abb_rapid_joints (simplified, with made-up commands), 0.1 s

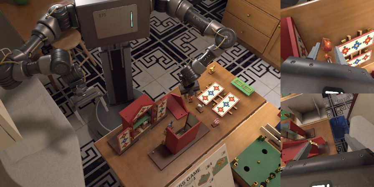R joints 86 45 -76 133 -81 -35 -28, 542 -205 341, 67 24 -71, 34 -94 0, 110. L joints 80 41 -124 112 -69 -25 156, 378 364 46, -3 24 -97, 12 96 24, 47. Torso joints 823. Base. Camera 1151 -151 1314, -56 15 -82, 27 96 -1
T_ROB_R: MoveAbsJ [86.4,45.3,-76.0,133.5,-80.6,-35.2,-28.0], v10, fine, tool0;
T_ROB_R: g_MoveTo 110.0;
T_ROB_L: MoveAbsJ [79.7,40.6,-124.1,112.3,-69.1,-24.8,156.3], v10, fine, tool0;
T_ROB_L: g_MoveTo 47.3;
Set_torso [822.5];
Set_base [0.0,0.0,0.0];

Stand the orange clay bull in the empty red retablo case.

T_ROB_L: MoveAbsJ [79.7,40.5,-124.1,112.3,-69.1,-24.7,156.5], v10, fine, tool0;
T_ROB_L: g_MoveTo 14.3;
